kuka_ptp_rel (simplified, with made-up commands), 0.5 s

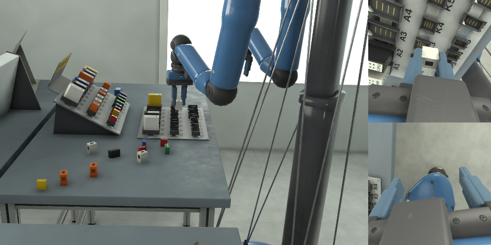R joints 31 -5 130 0 -113 4, 363 -384 143, 17 -10 -98, -57 -82 -2, 94. L joints -32 8 106 0 -113 -15, 417 8 93, 1 0 -100, -73 -68 -1, 26. Torso joints 766. Base. Camera -440 1363 588, 49 -80 -34, -85 -53 4

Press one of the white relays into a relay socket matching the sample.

R: PTP_REL {A1 -0.01, A2 -0.09, A3 0.15, A4 0.00, A5 -0.02, A6 0.01}
L: PTP_REL {A1 -2.08, A2 10.25, A3 -20.16, A4 -0.12, A5 9.07, A6 -6.48}
L: GRIP(0.0)
